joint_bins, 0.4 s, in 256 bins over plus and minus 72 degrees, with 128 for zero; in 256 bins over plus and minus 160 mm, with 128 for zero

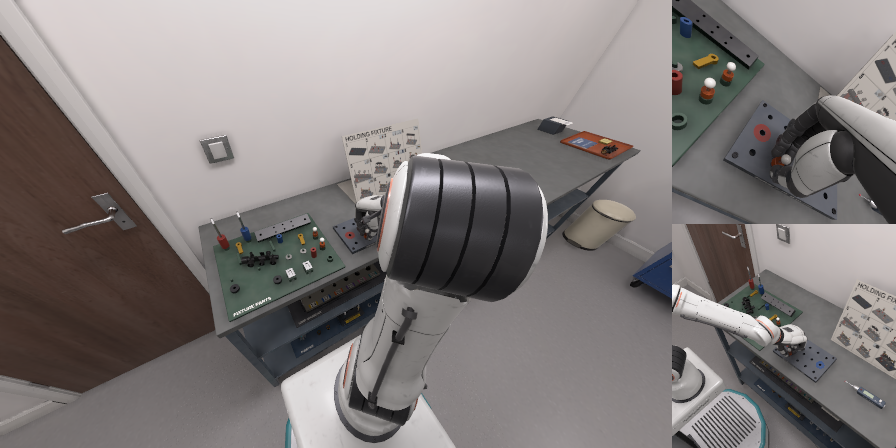R joints 44 -1 128 34 37 -86, 460 -255 48, -4 -3 -100, 100 -2 -4, 10, tips 22 50 176, 33 81 178, 9 80 178, -14 61 80, -31 59 72. Torso joints 438. Base. Head -28 45. Camera 13 117 658, 63 -34 -70, -47 -88 0

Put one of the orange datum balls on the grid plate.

128 129 129 130 127 127 0 128 128 128 128 128 128 128 128 128 128 128 128 128 128 128 128 128 128 128 128 128
